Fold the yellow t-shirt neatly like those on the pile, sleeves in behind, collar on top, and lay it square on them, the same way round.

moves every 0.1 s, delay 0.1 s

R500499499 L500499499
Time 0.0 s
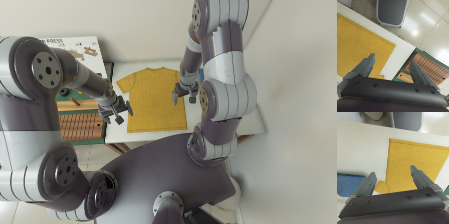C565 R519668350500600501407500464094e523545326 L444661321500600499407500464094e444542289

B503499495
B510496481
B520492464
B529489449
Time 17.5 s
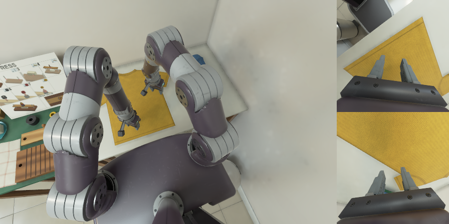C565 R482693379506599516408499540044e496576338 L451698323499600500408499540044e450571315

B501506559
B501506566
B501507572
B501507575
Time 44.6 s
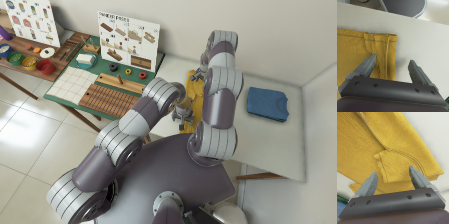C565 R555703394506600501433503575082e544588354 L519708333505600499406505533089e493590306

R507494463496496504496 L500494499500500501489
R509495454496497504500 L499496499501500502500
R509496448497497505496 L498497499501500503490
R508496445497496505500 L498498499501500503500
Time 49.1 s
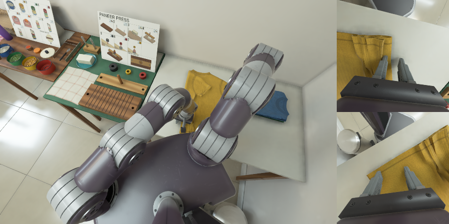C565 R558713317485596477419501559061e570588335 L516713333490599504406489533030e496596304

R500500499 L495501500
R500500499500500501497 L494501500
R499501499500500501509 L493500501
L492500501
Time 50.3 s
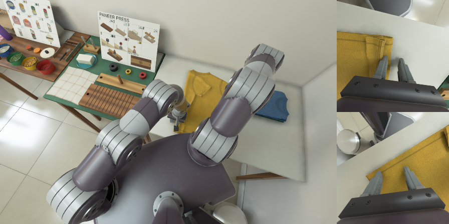C565 R558713317484596478419500559060e572589336 L507714336490599503406489533030e492595308

R495500500 L492500501
R494500501 L493500501
R494500501 L493500501
R494500500 L494500501
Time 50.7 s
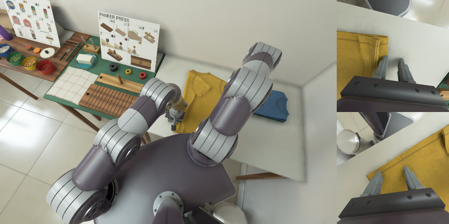C565 R556713317484596477419501559060e571590340 L504714337490599503406489533030e490595309

R495500500 L494500501
R496500500 L496501500
R496500500 L497501500
hold
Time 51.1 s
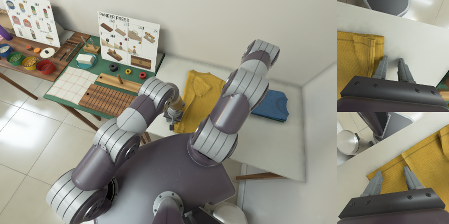C565 R554713318484596477419500559060e571590343 L502715337490599504406489533030e489595310

hold
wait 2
L499498499
L499497499500500499496
L500495499
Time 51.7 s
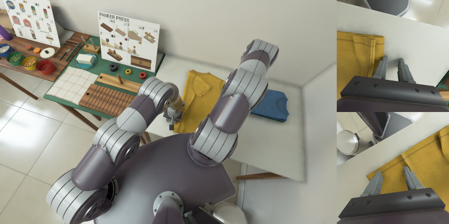C565 R554713318484596477419500559060e571590343 L502714337490599503406489533030e489594310

L501494499499500498496
L502495498499500498500
L503497497499500497493
L506498496499500496500
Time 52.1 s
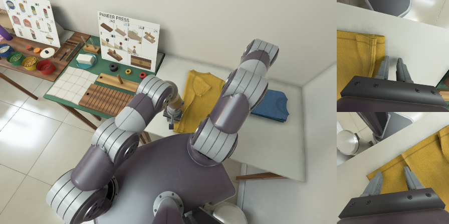C565 R554713318484596477419500559060e571590343 L503712337493600502406492533016e488592310

L510499495499500495496
L512500494499500495500
L512500493499500496500
L511499494499500497500
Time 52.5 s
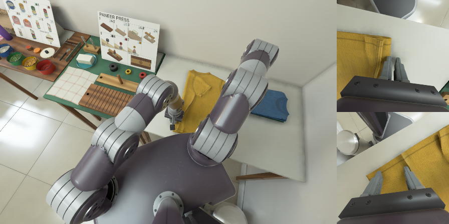C565 R554713318484596477419500559060e571590343 L508713335500600500405500533012e489592309

L511499495499500497500
L509499495499500497500
L507499495499500498500
L506499496499500498500
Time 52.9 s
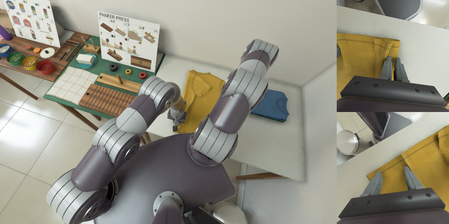C565 R554713318484596477419500559060e571590343 L512712333503600499405503532012e490592308

L505499497
hold
hold
hold
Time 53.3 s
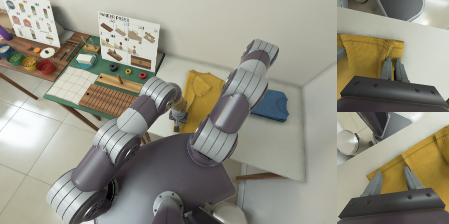C565 R554713318484596477419500559060e571590343 L513712332505600498406505532012e491593308

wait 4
L499500499500500498500
L498500499499500495500
L498500499498500493500
L499501499498500494500
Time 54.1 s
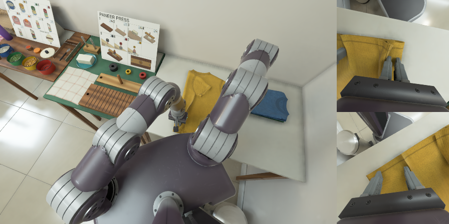C565 R554713318484596477419500559060e571590343 L513713332509600497406510532012e488592310

L500501499
L500501499
L500501499
L500501499
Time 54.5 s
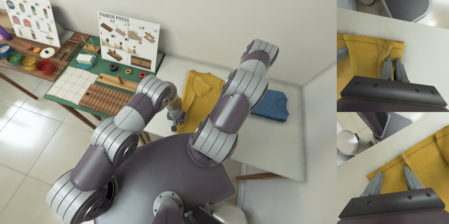C565 R554713318484596477419500559060e571590343 L513714332513599496406514532012e488593310

L499501499
L499501499
L501501499500500500506
L502501498
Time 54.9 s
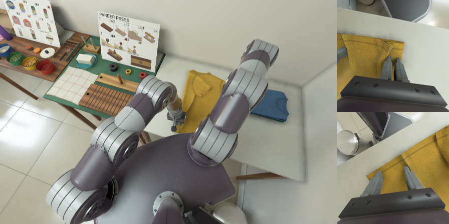C565 R554713318484596477419500559060e571590343 L513714332513599496406514532012e488594310

L503501497500500500512
L503500497
L503500498500500500507
L503501498
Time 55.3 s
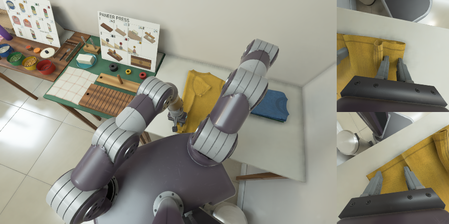C565 R554713318484596478419500559060e571590343 L515714332513599496406514532031e489594310

L503501497500500500506
L503500497501500501500
L503501497501500502506
L504501498
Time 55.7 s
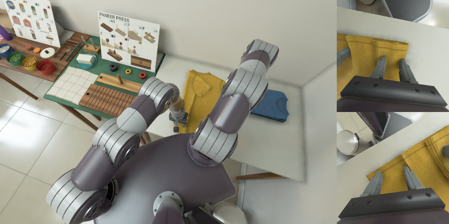C565 R554713318484596478419500559060e571590343 L516714331512599497406512532043e491594309

L503501498500500501506
L503501497500500501500
L502501497501500502506
L502501498
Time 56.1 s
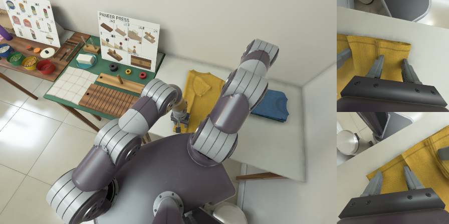C565 R554713318484596478419500559060e571590343 L518714331509600497406510532055e492595308

L502501498500500501506
L502500498
L501501498500500500506
L502501498
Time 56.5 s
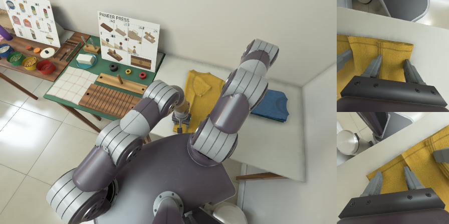C565 R554713318484596478419500559060e571590343 L518714331507600498406508532067e493595307

L502501498500500501507
L502501498
L502501498500500500506
hold
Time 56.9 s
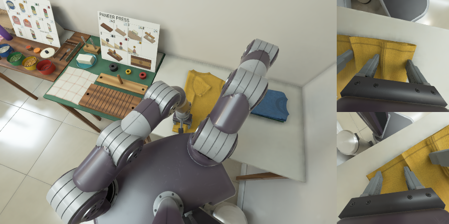C565 R554713318484596478419500559060e571590343 L519714330506600498406506532080e494595306

L501501498
L500501498500500500500
hold
hold
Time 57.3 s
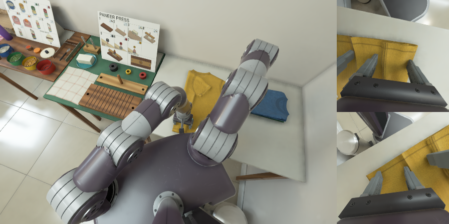C565 R554713318484596478419500559060e571590343 L520714330506600498406506532080e494595306

R501500498
R502501498
R503501498
R503501498
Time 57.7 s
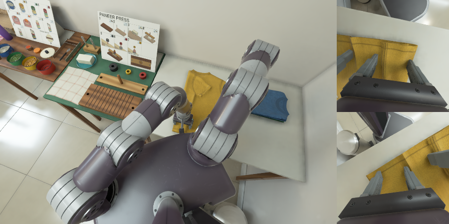C565 R555713318484596477419500559060e572590342 L520714330506600498406506532080e494595306

R503501498
R503500499 L500500499
R501498499 L500498499
R500495500 L500495498500500499497
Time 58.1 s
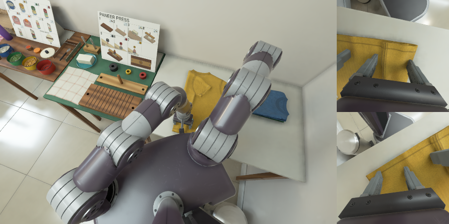C565 R556713317484596478419500559060e572590340 L520714330506600498406506532080e494595306

R500491501500500499500 L499492498500500499497
R500487501500500499497 L498490499
R500486501e502487503 L498488499e499496499
R501485502 L499487499
